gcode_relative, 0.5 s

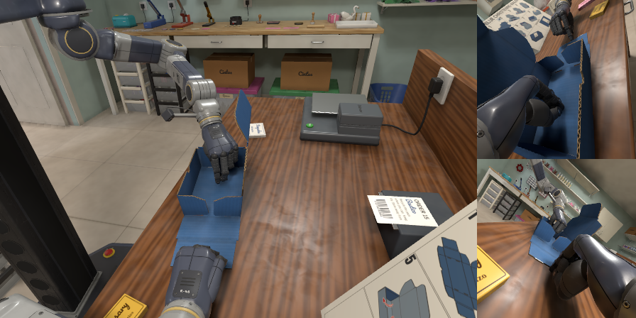R 473 -234 10, 2 62 -78, 2 78 62, 0, tips 21 44 80, 18 44 123, 6 44 74, -10 40 66, -22 39 60. L 469 35 16, 7 -14 -99, -47 87 -16, 0, tips 14 -46 122, 21 -50 125, 6 -48 124, -10 -43 56, -22 -42 51. Base. Camera 589 -541 448, -10 84 -54, 100 9 -4

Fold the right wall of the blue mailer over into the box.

T1 G91 G1 X-0.5 Y1.9 Z4.7 A0.0 B0.1 C-0.2 S0.0
T1 M100 (index) -1.3 1.6 0.9
T2 G91 G1 X0.5 Y-2.3 Z0.0
